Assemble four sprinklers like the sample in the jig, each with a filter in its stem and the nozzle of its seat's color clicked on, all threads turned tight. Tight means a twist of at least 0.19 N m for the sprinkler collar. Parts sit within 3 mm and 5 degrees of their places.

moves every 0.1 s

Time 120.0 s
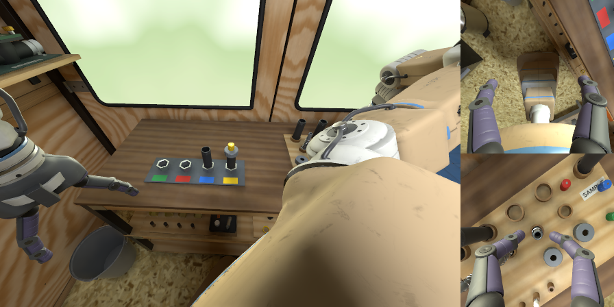C545 R641604386524593528576500435037t500473646i500527647e605518317 L437572279500600500562500579126t500575646i500426647e428494224 E448545

R500512498t500504500i500495500
R500507499t500504500i500495500
Rt500504500
Rt500503499i500494498
Rt500502500i500499500
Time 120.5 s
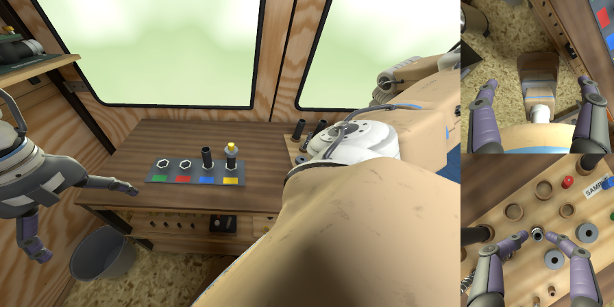C545 R641607386524593529576500435025t500478645i500520646e605520318 L437572279500600500562500579126t500575646i500426647e428494224 E448545

R500498498t500503499i500494498
Rt500503501i500497501
Rt500503501i500497501
Rt500503501i500497501
Rt500505500i500495500
Rt500505500i500495500
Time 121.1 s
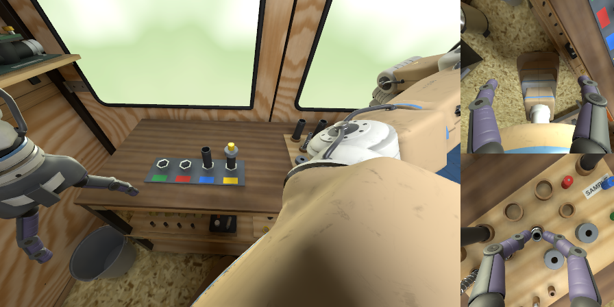C545 R641607386524593529576500435015t500483646i500515647e605519318 L437572279500600500562500579126t500575646i500426647e428494224 E448545

Rt500503500i500498500
Rt500504498i500493497
Rt500508496i500486494
Rt500511494i500481491
R500496499t500511495i500483492
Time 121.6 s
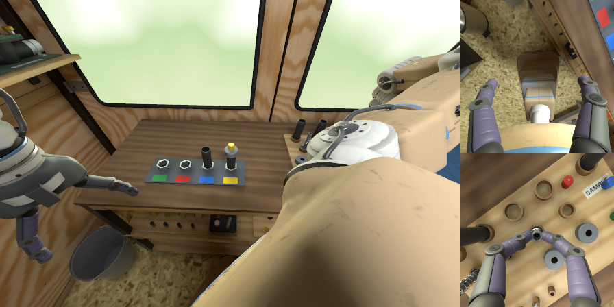C545 R641607386524593529576500435011t500485645i500513646e605519318 L437572279500600500562500579126t500575646i500426647e428494224 E448545

R500486498t500511496i500483493
R500473498
R500459498
R498449498
R493443498500499500500
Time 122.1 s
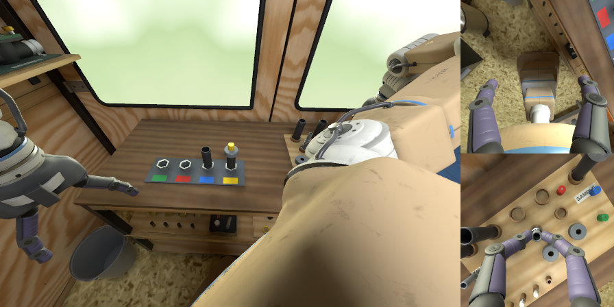C545 R641592385525593529576500435010t500485646i500513646e603511315 L437572279500600500562500579126t500575646i500426647e428494224 E448545

R486444497500497500500
R474450496500494500500
R462458494500491501500
R453470494500488501500e494481484
R448479493500487501500e499490485
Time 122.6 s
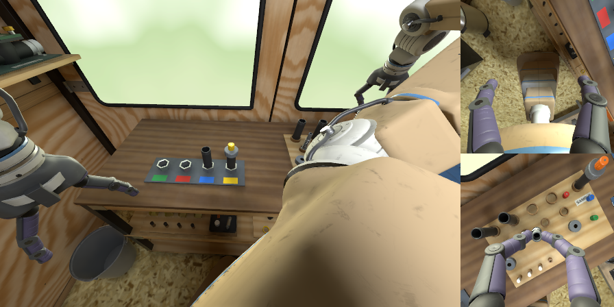C545 R626569384521592532583500445010t500485646i500513646e597496308 L437572279500600500562500579126t500575646i500426647e428494224 E448545

R444487493499486501500e506501488
R444492493499486501500e507506493
R444495494500486501500e504504497
R442498493500486501500
R443499493500486501500
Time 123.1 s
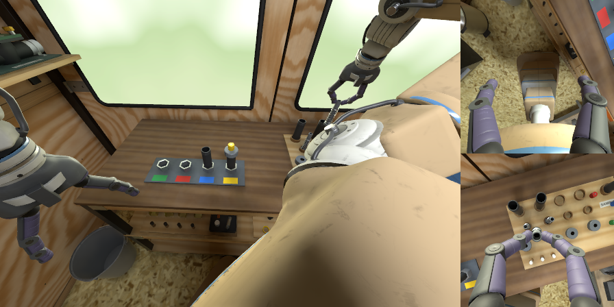C545 R596565381513592536594499467010t500485646i500512646e599496303 L438572279500600500562500579126t500575646i500426647e428494224 E448545

R443500493499486501500
R442500493499485501500
R442500494499485501500
R441499494500485501500
R442499493500486501500
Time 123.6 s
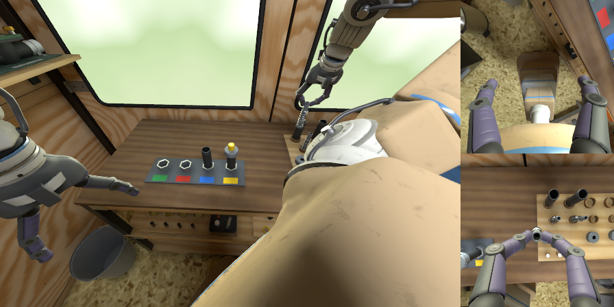C545 R567565379505593538600498491010t500485646i500512646e595493308 L438572279500600500562500579126t500575646i500426647e428494224 E448545

R441499492500486501500
R443499492500486501500
R443500492499485502500e483500526
R443499491499485502500e481503529
R444499490500486501500
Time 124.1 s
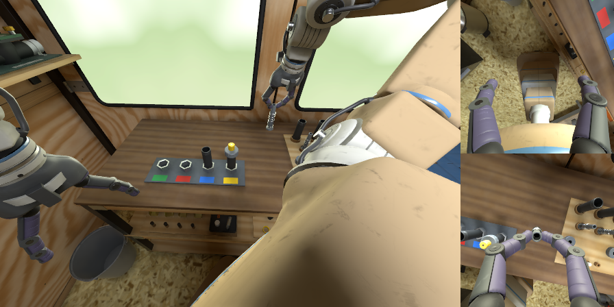C545 R537566375495593537599499517010t500485646i500512646e585491320 L438572279500600500562500579126t500575646i500426647e428494224 E448545

R444499488500486501500
R444499487500486501500e469494520
R445498486500486501500e468496520
R444498484500486501500e466498519
R445498483500486501500e464498517
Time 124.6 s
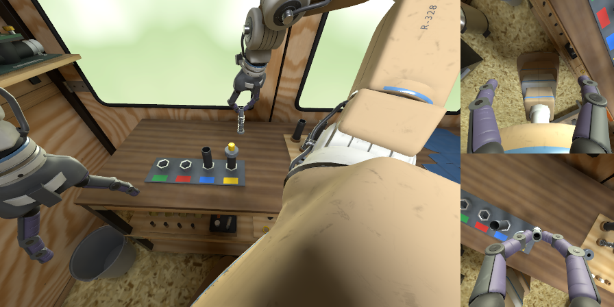C545 R508566369487593535592498540010t500485646i500512646e568487329 L438572279500600500562500579126t500575646i500426647e428494224 E448545

R445499481500486501500e463502518
R445500481500486502500e463506519
R448505482500486502500e462510520
R455511485500488501500e464512518
R472517490500492501500e475515517
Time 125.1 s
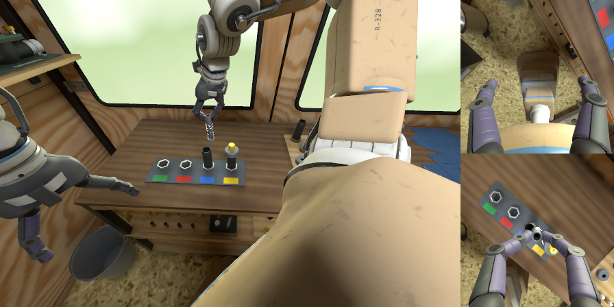C545 R481569360479593530580499561010t500485646i500512646e549489338 L438572279500600500562500579126t500575646i500426647e429494224 E448545

R487519494e487515513
R498512498
hold
R500499498
hold
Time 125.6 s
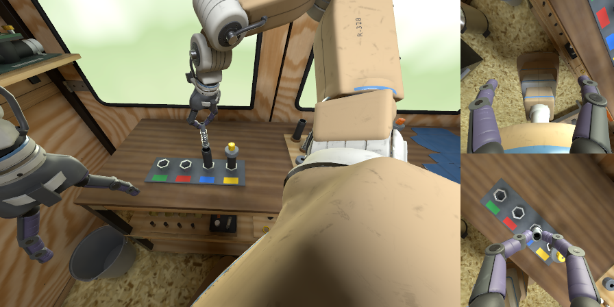C545 R478574359477593530578499563010t500485646i500512646e545493341 L438572279500600500562500579126t500575646i500426647e429494224 E448545

R500500499
R501505499499500501500
R501512499498500501500
R501514499
R500516498
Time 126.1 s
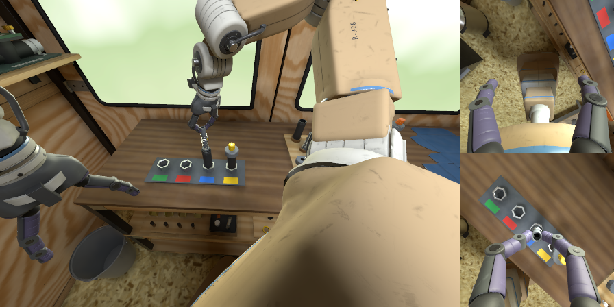C545 R478579359476593528578501563010t500485646i500512646e545495343 L438572279500600500562500579126t500575646i500426647e429494224 E448545

R500523498
R501531498
R501535498
R501535499
R501527499
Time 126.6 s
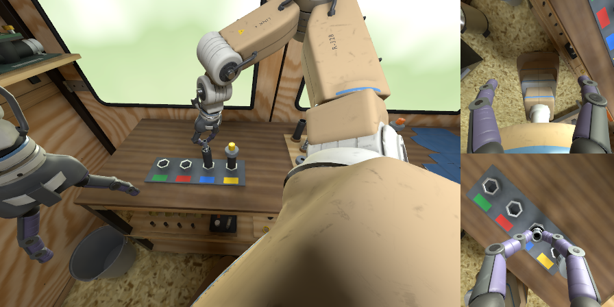C545 R478595359476593528578501563010t500485646i500512646e540502347 L438572279500600500562500579126t500575646i500426647e429494224 E448545

R500518498
R500507498
R501501498
hold
hold
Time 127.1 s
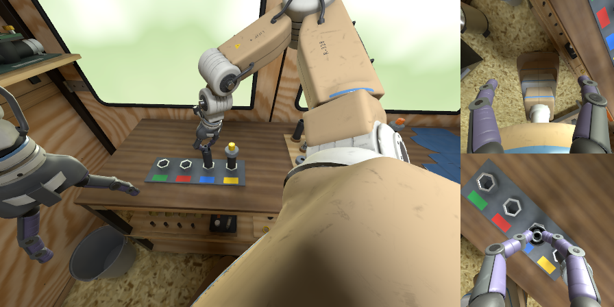C545 R478600359476593528578501563010t500486646i500513646e539504349 L438572279500600500562500579126t500575646i500426647e429494224 E448545

Rt500509496i500488495
Rt500503499i500496499
R501499499t500499500i500501500
Rt500496500i500503500
Rt500495500i500504499
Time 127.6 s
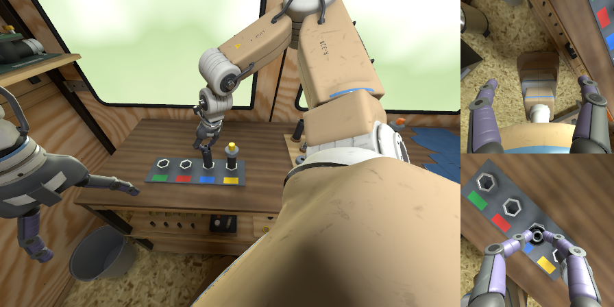C545 R478600359476593528578502563014t500484645i500515646e539504349 L438572279500600500562500579126t500575646i500426647e429494224 E448545

Rt500482500i500518500
R500498498t500473500i500534499
Rt500477500i500538498
Ri500535497
Ri500508500
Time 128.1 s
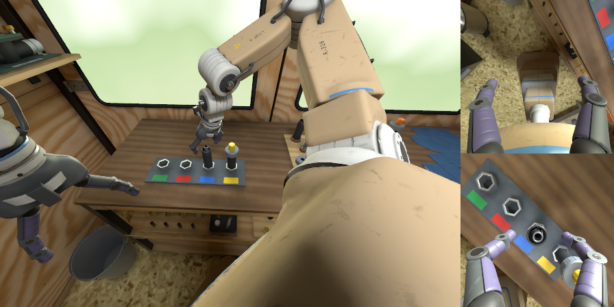C545 R478600359476593528578501563079t500456646i500552645e539504349 L438572279500600500562500579126t500575646i500426647e429494224 E448545

Ri500494501
R500497499i500490502
R500495499
R501487498i500497501
R504478499
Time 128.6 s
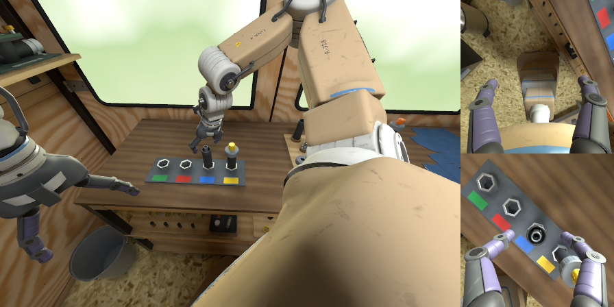C545 R478598359476593528578501563075t500455646i500546646e539503348 L438572279500600500562500579126t500575646i500426647e429494224 E448545

R517472501499504499500e523493497
R532472503498507498500
R546480505497510498500
R552490506497512497500
R556496506496513497500e545512496
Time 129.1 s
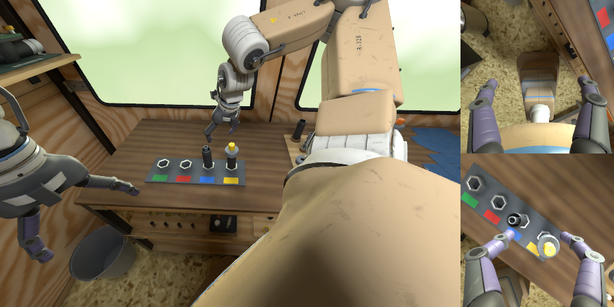C545 R495588362481594527585502552074t500455646i500545647e558503347 L438572279500600500562500579126t500575646i500426647e429494224 E448545

R555497505496512497500e543509491
R557498503496512497500e543507486
R557498502496513496500e540504482
R557498501496513497500e538500476
R557497500496512497500e535492469
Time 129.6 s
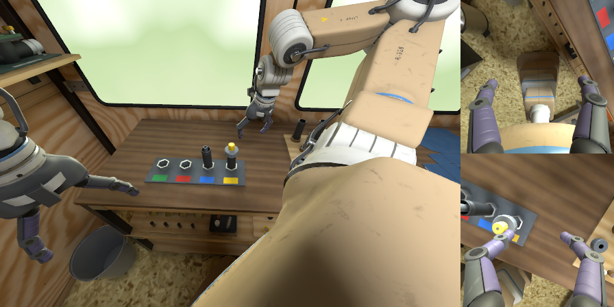C545 R524587364490597523594502533074t500455646i500545647e582507338 L438572279500600500562500579126t500575646i500426647e428494224 E448545

R557497498496512497500e528481463
R558497497496513497500e524480461
R558497497496513498500e522488463
R556497496496512499500
R557497496496512499500e520502470
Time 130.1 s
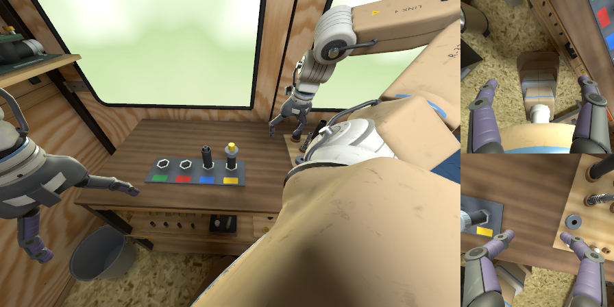C545 R553587363496598517599502512074t500455646i500545647e596501318 L438572279500600500562500579126t500575646i500426647e428494224 E448545

R556497495496512498500e516503475
R555498494496512498500
R556498494495512499500
R556497493496512499500
R556497493496512499500
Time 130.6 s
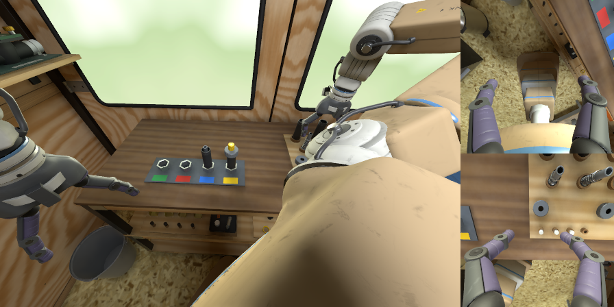C545 R582586361500600509600501490074t500455646i500545647e602502305 L438572279500600500562500579126t500575646i500426647e428494224 E448545

R556497492496512500500
R555497493496512500500
R555497493496511500500
R551497493496510499500
R541498494497508499500
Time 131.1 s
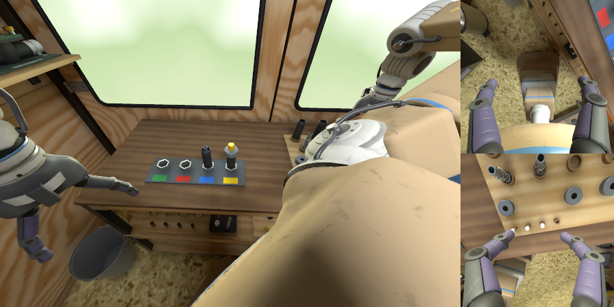C545 R610586357499600502596501470074t500455646i500545647e602501303 L438572279500600500562500579126t500575646i500426647e428494224 E448545

R529498495498506499500
R515498497
R504498498500501499500
hold
hold
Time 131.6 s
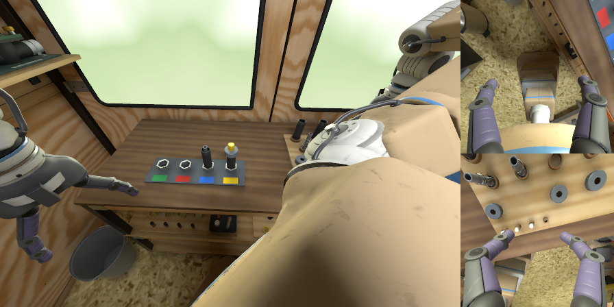C545 R618586356500600500594500465074t500455646i500545647e602501305 L437572279500600500562500579126t500575646i500426647e428494224 E448545

hold
B495496500
R500499499 B485490500
B475483501
B466477501
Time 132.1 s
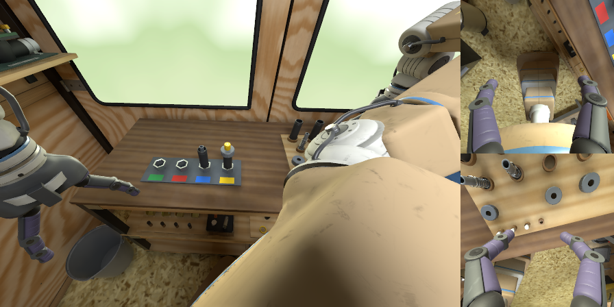C545 R619586356501600500594499465074t500455646i500545647e603501305 L439572279500600500562500579126t500575646i500426647e430494224 E448545

B461474500
B459473500
B461474500
B465476501
B473481501
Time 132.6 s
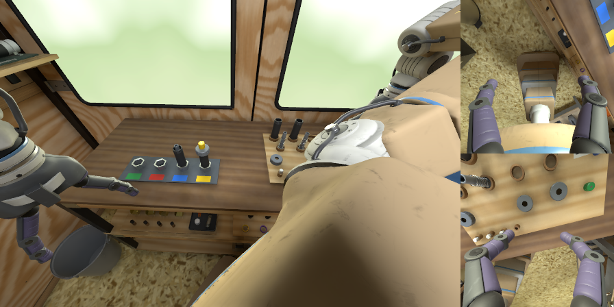C545 R618586356500600500594500465074t500455646i500545647e601501305 L437572279500600500562500579126t500575646i500426647e427494224 E448545

R499498499 B484489500
hold
hold
hold
hold
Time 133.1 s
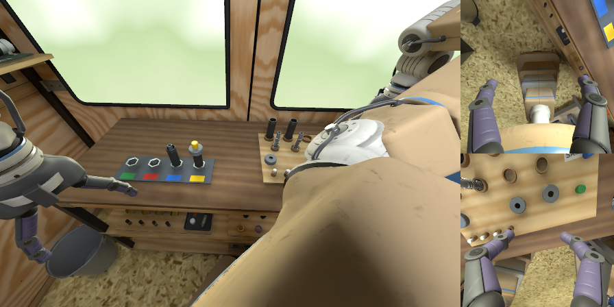C545 R618585356500600500594500465074t500455646i500545647e602501305 L437572279500600500562500579126t500575646i500426647e428494224 E448545

hold
hold
hold
hold
hold
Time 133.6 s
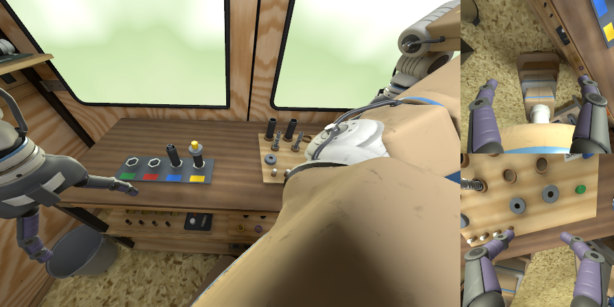C545 R618586356500600500594500465074t500455646i500545647e602501305 L437572279500600500562500579126t500575646i500426647e428494224 E448545

hold
R505507502
R510516506
R516527511
R520535514
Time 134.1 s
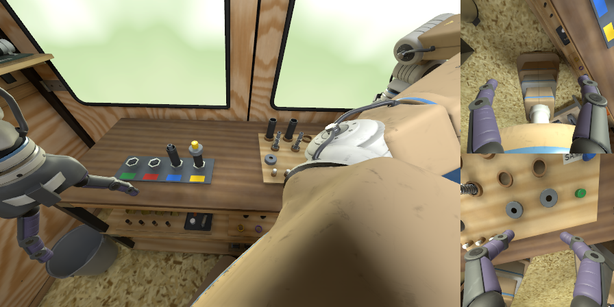C545 R622592359500600500594500465074t500455646i500545647e603505310 L438572279500600500562500579126t500575646i500426647e428494224 E448545

R523539515
R523541515
R519541513501501499500
R514540510
R508532505
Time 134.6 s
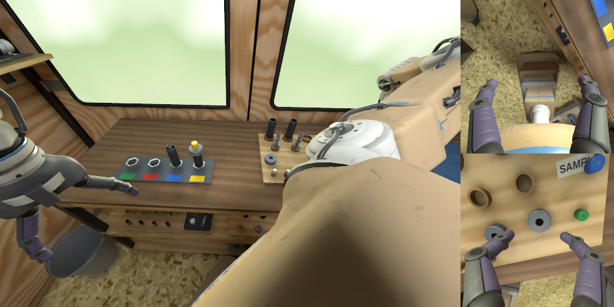C545 R632614367499600499593500464074t500455646i500545647e603521323 L437572279500600500562500579126t500575646i500426647e427494224 E448545

R503523501
R501511499
hold
hold
hold
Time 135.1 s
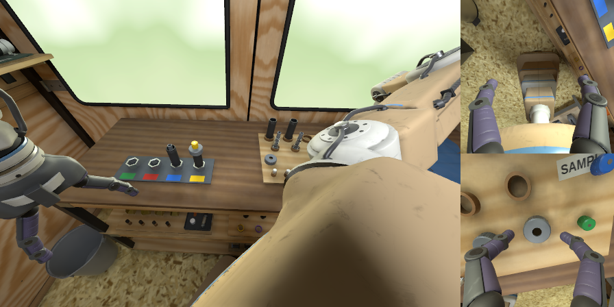C545 R633621367500600500593500464074t500455646i500545647e603526324 L437572279500600500562500579126t500575646i500426647e428494224 E448545

R498507497t500505500i500495500
R498515495501500500500
R498518495i500495500
R499515497t500503500i500496500
R500509498t500507500i500490499
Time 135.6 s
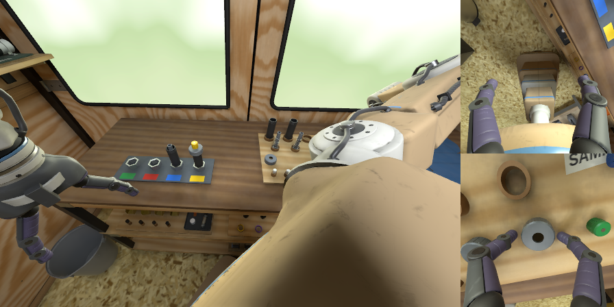C545 R632629366500600500593500464062t500460646i500539647e604529324 L437572279500600500562500579126t500575646i500426647e428494224 E448545

Rt500500501i500499500
Rt500498500
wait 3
Ri500501500
hold
hold
Rt500505500i500495500
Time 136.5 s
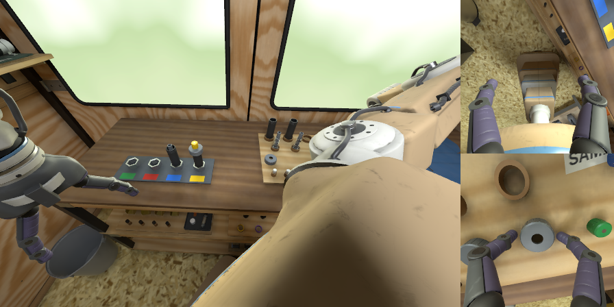C545 R633629366500600501593500464063t500460646i500539647e604530324 L437572279500600500562500579126t500575646i500426647e428494224 E448545

hold
Rt500505500i500495500
Rt500505500i500495500
Rt500505500i500495500
Rt500505500i500495500
Rt500503500i500494499
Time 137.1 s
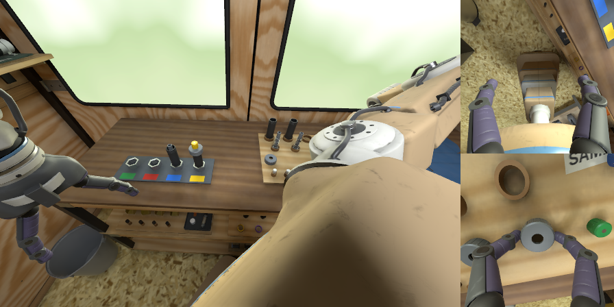C545 R633629366500600501593500464049t500467646i500533647e604530324 L437572279500600500562500579126t500575646i500426647e428494224 E448545

Rt500509498i500485496
Rt500515496i500476493
Rt500517495i500475492
R499493498500499500500t500518495i500474493
R497482498e501493496
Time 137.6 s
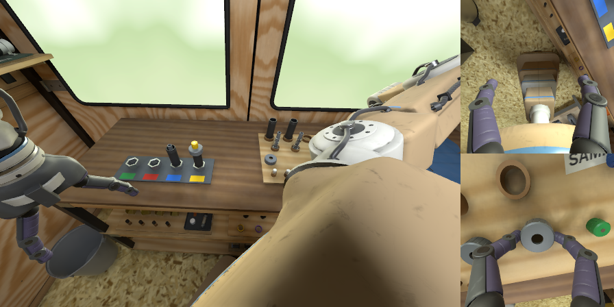C545 R632628366500600500594500465046t500468646i500531646e604529324 L437572279500600500562500579126t500575646i500426647e428494224 E448545

R486475498500496500500
R468474497500491500500
R454478496500486500500
R447482496500484501500
R445485497500484501500
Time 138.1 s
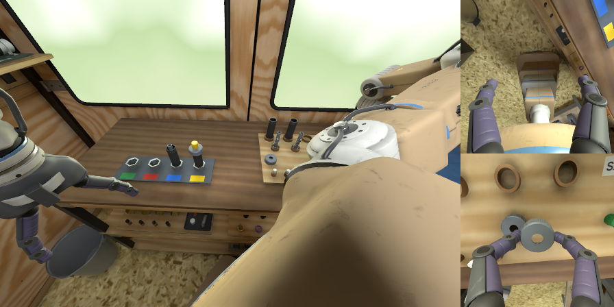C545 R613617365501600501599499484046t500468646i500531646e605518317 L437572279500600500562500579126t500575646i500426647e428494224 E448545

R445486497499484501500e498493499
R444487496499483501500
R445487496499483501500
R445487496499484501500
R445486497500484501500
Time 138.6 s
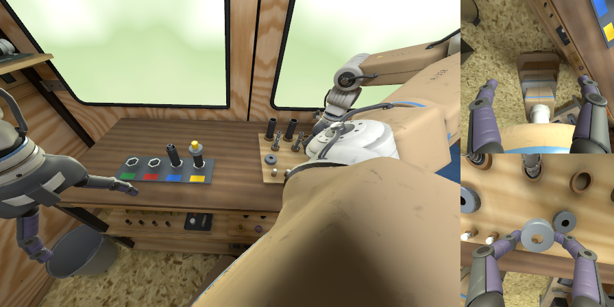C545 R585610364501600501599499514046t500468646i500531646e603515318 L438572279500600500562500579126t500575646i500426647e428494224 E448545

R446486496500484501500
R447486496499484501500
R447487497499484501500e481496525
R446487497500484500500e475489526
R445486496500484500500e472491527
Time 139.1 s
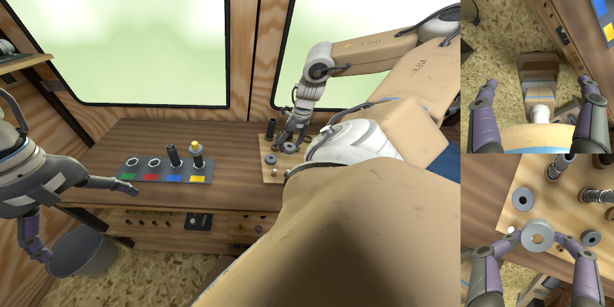C545 R557604363501600501591498542046t500468646i500531646e595512329 L438572279500600500562500579126t500575646i500426647e428494224 E448545

R444486496499484501500e469492527
R445485497499484501500e464488525
R445486497500484501500e461487523
R445485497500483501500e457486520
R444485497500483501500e453481515
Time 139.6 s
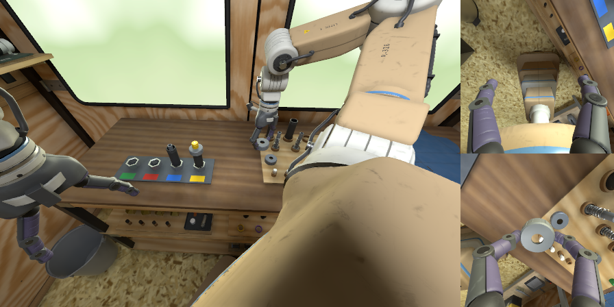C545 R528597362501600500575499567046t500468646i500531646e576506341 L438572279500600500562500579126t500575646i500426647e428494224 E448545

R445485497500483501500
R446485497500484501500e452484507
R444485497500483502500
R445485497500483502500
R446485497500484501500e454495501
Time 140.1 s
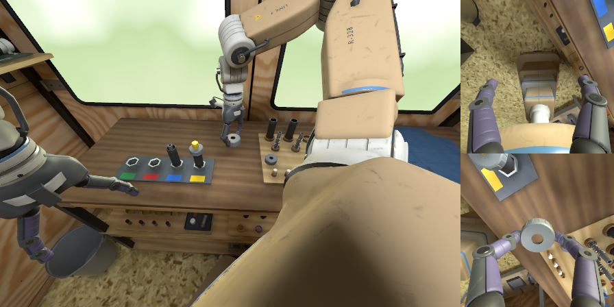C545 R501591360501600500552499585046t500468646i500531646e550497344 L438572279500600500562500579126t500575646i500426647e429494224 E448545

R446485497500484501500e456504504
R454487497500486501500e463509504
R466490497500490501500e471506501
R480493498500494501500
R491496498
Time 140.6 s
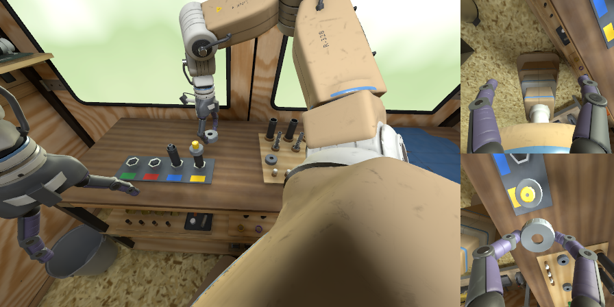C545 R483586359501600500535500594046t500468646i500531646e533498344 L438572279500600500562500579126t500575646i500426647e429494224 E448545

hold
hold
hold
hold
hold
B505504500
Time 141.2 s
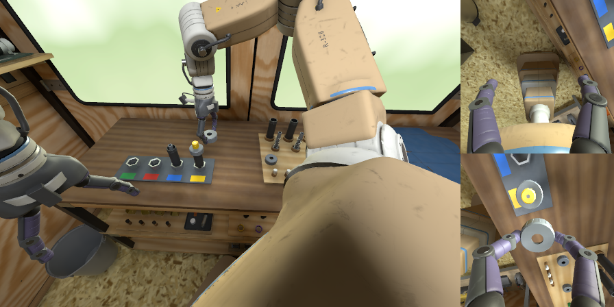C545 R482586359500600500536500593046t500468646i500531646e533498344 L438572279500600500562500579126t500575646i500426647e429494224 E448545

B513510500
B523517499
B531523499
B537528500
B540531500
